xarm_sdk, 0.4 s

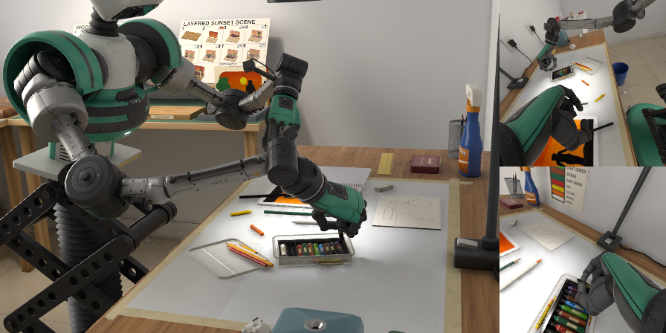R 661 -214 48, -12 42 -90, 94 33 3, 0, tips 18 37 106, 19 53 107, 6 45 63, -10 43 56, -22 41 51. L 438 60 118, -32 -12 -94, -38 92 2, 8, tips 18 -30 106, 18 -64 108, 7 -43 74, -10 -40 66, -21 -39 59. Base. Camera 849 -1267 484, -31 91 -28, 95 31 -5
right.set_servo_cartesian([660.8, -214.0, 48.2, 178.4, -25.8, 109.9])
right.set_gripper_position(0)
right.move_thumb(18.2, 37.0, 106.0)
right.move_index(19.1, 52.7, 107.3)
right.move_middle(6.5, 45.4, 62.7)
right.move_ring(-10.3, 42.8, 56.2)
right.move_little(-21.8, 41.3, 51.0)
left.set_servo_cartesian([438.0, 60.4, 118.5, 179.0, -19.9, -157.2])
left.set_gripper_position(74)
left.move_thumb(17.6, -30.1, 106.2)
left.move_index(18.0, -63.6, 107.9)
left.move_middle(6.6, -43.5, 73.7)
left.move_ring(-10.0, -40.0, 66.0)
left.move_little(-21.4, -39.1, 59.4)
base.move(0.0, 0.0, 0.0)

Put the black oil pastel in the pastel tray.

right.set_servo_cartesian([664.6, -203.9, 26.5, 178.4, -25.8, 110.6])
right.move_thumb(21.3, 55.4, 97.4)
right.move_index(25.0, 31.9, 85.4)
right.move_middle(6.5, 45.5, 62.8)
right.move_ring(-10.7, 42.3, 55.7)
right.move_little(-21.1, 40.5, 51.7)
left.set_servo_cartesian([438.1, 60.5, 118.2, 179.0, -20.0, -157.2])
left.set_gripper_position(76)
left.move_thumb(17.6, -29.2, 106.6)
left.move_index(18.5, -63.5, 107.9)
left.move_middle(6.6, -43.5, 73.8)
left.move_ring(-10.1, -39.9, 65.9)
left.move_little(-20.9, -39.1, 58.6)
base.move(0.0, 0.1, 0.0)
